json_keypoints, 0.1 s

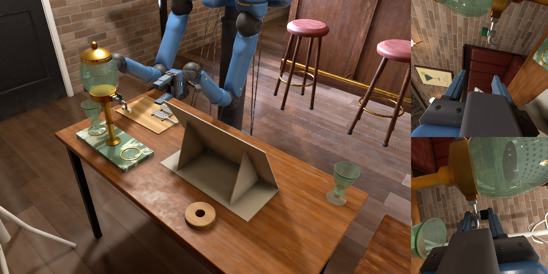R 752 -42 995, 90 44 0, 0 0 100, 38. L 618 220 1002, 98 20 0, 0 0 -100, 62. Base. Camera 1251 1024 1551, -60 -54 -59, -68 73 2
{"right": {"points": [644.2, -95.3, 994.8, 751.8, -42.2, 965.8, 752.0, -42.4, 1023.6]}, "left": {"points": [500.6, 196.0, 1001.7, 618.1, 220.6, 960.8, 618.1, 220.4, 1042.6]}, "base": [0.0, 0.0, 0.000]}

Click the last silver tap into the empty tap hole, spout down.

{"right": {"points": [634.2, -88.9, 994.5, 745.0, -42.9, 971.5, 745.2, -43.1, 1017.1]}, "left": {"points": [501.2, 196.2, 1002.3, 618.6, 220.6, 961.4, 618.7, 220.5, 1043.2]}, "base": [0.0, -0.2, 0.000]}
